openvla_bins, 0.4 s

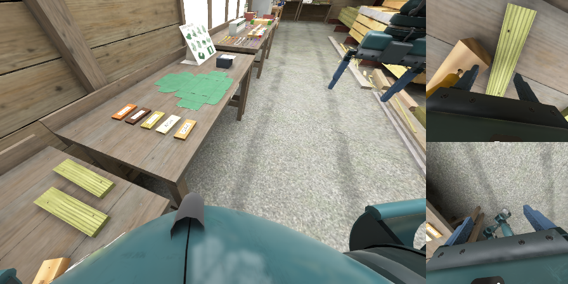R 392 -141 384, -1 67 74, 84 40 -36, 110. L -766 256 347, -5 75 66, 22 -63 74, 77. Base. Camera 502, -1 -68 -73

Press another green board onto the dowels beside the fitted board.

128 128 128 128 128 128 255 124 121 114 117 123 130 176 128 128 128
